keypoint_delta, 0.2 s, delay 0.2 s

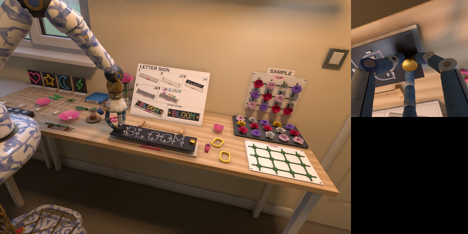R -230 495 769, 0 100 1, -51 0 86, 19, tips 0 -17 146, 16 9 147, -15 10 147. Base. Camera 550, 4 48 88, 100 -8 0

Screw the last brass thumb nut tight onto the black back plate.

R500499501471500510530501488t500515493i480490489m520488488 B500500500
